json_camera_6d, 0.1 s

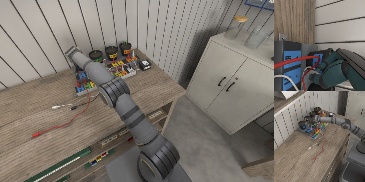R -337 -158 776, 27 20 94, -87 -36 33, 1, tips 17 30 104, 13 48 105, 6 37 53. Base. Head -30 49. Camera 570, 0 -66 -75
{"arm": {"position": [-0.337, -0.158, 0.776], "rotation": [-0.407, 0.911, -0.072, -0.872, -0.364, 0.326], "gripper": 0.001, "thumb": [0.017, 0.030, 0.104], "index": [0.013, 0.048, 0.105], "middle": [0.006, 0.037, 0.053]}, "base": [0.000, 0.000, 0.000], "head": [-0.532, 0.849]}

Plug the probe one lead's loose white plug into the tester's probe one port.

{"arm": {"position": [-0.331, -0.155, 0.776], "rotation": [-0.410, 0.910, -0.070, -0.872, -0.368, 0.324], "gripper": 0.000, "thumb": [0.017, 0.048, 0.097], "index": [0.017, 0.029, 0.097], "middle": [0.006, 0.037, 0.053]}, "base": [0.000, 0.000, 0.000], "head": [-0.531, 0.849]}
